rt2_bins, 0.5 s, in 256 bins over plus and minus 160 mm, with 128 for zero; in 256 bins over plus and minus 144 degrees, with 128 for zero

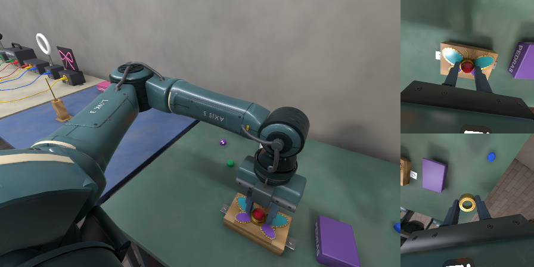R 443 -137 122, 0 0 -100, 74 -67 0, 36. L 363 112 54, 0 0 -100, 10 -100 0, 35. Base. Camera 97 56 427, 63 52 -58, 64 -77 0

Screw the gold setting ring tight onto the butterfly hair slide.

0 118 158 127 128 128 133 196 132 156 181 128 128 128 175 128 128 128
